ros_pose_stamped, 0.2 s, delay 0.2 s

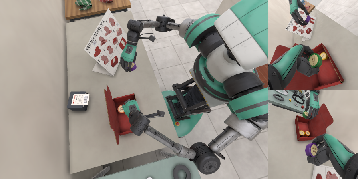R 454 -220 1012, -2 -1 -100, 65 76 -2, 50, tips 15 17 124, 21 83 125, 4 82 125, -13 76 122, -28 78 110. L 519 47 968, 7 0 -100, -5 100 -1, 49, tips 15 -16 124, 22 -81 125, 4 -79 125, -12 -75 122, -28 -76 109. Base. Camera 541 215 1639, -8 -40 -91, -96 27 -3
right_pose: {position: {x: 0.4541, y: -0.2202, z: 1.0116}, orientation: {x: -0.346, y: -0.938, z: 0.006, w: 0.008}}
right_gripper: {position: 0.0501}
right_thumb: {thumb_x: 0.0155, thumb_y: 0.0172, thumb_z: 0.1243}
right_index: {index_x: 0.0210, index_y: 0.0826, index_z: 0.1254}
right_middle: {middle_x: 0.0042, middle_y: 0.0820, middle_z: 0.1252}
right_ring: {ring_x: -0.0125, ring_y: 0.0759, ring_z: 0.1216}
right_little: {little_x: -0.0279, little_y: 0.0777, little_z: 0.1095}
left_pose: {position: {x: 0.5190, y: 0.0469, z: 0.9676}, orientation: {x: -0.024, y: 0.999, z: -0.002, w: 0.033}}
left_gripper: {position: 0.0489}
left_thumb: {thumb_x: 0.0150, thumb_y: -0.0164, thumb_z: 0.1243}
left_index: {index_x: 0.0215, index_y: -0.0815, index_z: 0.1252}
left_middle: {middle_x: 0.0039, middle_y: -0.0791, middle_z: 0.1249}
left_ring: {ring_x: -0.0122, ring_y: -0.0746, ring_z: 0.1216}
left_little: {little_x: -0.0276, little_y: -0.0763, little_z: 0.1092}
base: {forward: 0.0000, left: 0.0000, turn_left: 0.000}

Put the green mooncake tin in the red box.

right_pose: {position: {x: 0.4539, y: -0.2210, z: 1.0117}, orientation: {x: -0.346, y: -0.938, z: 0.006, w: 0.008}}
right_gripper: {position: 0.0353}
right_thumb: {thumb_x: 0.0162, thumb_y: 0.0353, thumb_z: 0.1212}
right_index: {index_x: 0.0207, index_y: 0.0734, index_z: 0.1247}
right_middle: {middle_x: 0.0039, middle_y: 0.0727, middle_z: 0.1238}
right_ring: {ring_x: -0.0125, ring_y: 0.0757, ring_z: 0.1215}
right_little: {little_x: -0.0280, little_y: 0.0777, little_z: 0.1095}
left_pose: {position: {x: 0.5187, y: 0.0460, z: 0.9679}, orientation: {x: -0.024, y: 0.999, z: -0.002, w: 0.033}}
left_gripper: {position: 0.0342}
left_thumb: {thumb_x: 0.0163, thumb_y: -0.0355, thumb_z: 0.1212}
left_index: {index_x: 0.0205, index_y: -0.0674, index_z: 0.1233}
left_middle: {middle_x: 0.0046, middle_y: -0.0736, middle_z: 0.1239}
left_ring: {ring_x: -0.0122, ring_y: -0.0744, ring_z: 0.1215}
left_little: {little_x: -0.0276, little_y: -0.0761, little_z: 0.1092}
base: {forward: 0.0137, left: 0.0328, turn_left: -0.038}
